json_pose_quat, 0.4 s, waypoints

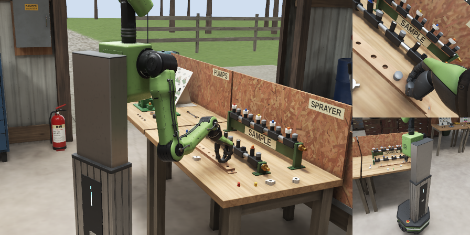R 425 -243 35, 0 0 -100, 96 -29 0, 16, tips 15 31 124, 24 61 125, 6 65 126, -10 40 62. Base. Camera -1108 -1278 743, 73 63 -27, 66 -75 2
{"arm": {"position": [0.425, -0.243, 0.035], "rotation": [0.002, -0.802, -0.597, 0.001], "gripper": 0.016, "thumb": [0.015, 0.031, 0.124], "index": [0.024, 0.061, 0.125], "middle": [0.006, 0.065, 0.126], "ring": [-0.010, 0.040, 0.062]}, "base": [0.000, 0.000, 0.000]}

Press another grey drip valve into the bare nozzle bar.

{"arm": {"position": [0.425, -0.244, 0.041], "rotation": [0.001, -0.803, -0.596, 0.001], "gripper": 0.001, "thumb": [0.017, 0.051, 0.118], "index": [0.023, 0.053, 0.122], "middle": [0.006, 0.053, 0.121], "ring": [-0.010, 0.041, 0.058]}}
